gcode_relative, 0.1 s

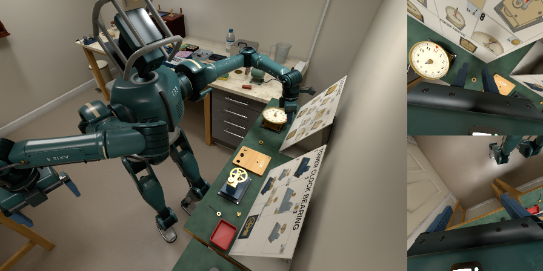R 212 -438 1152, 0 0 -100, 0 100 0, 110. L 415 470 1024, 15 12 -98, 54 -84 -3, 32. Base. Camera 694 -318 1671, -53 47 -71, 69 72 -3

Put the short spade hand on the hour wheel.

T2 G91 G1 X19.8 Y-17.3 Z0.9 A1.3 B-2.7 C-3.1 S32.2
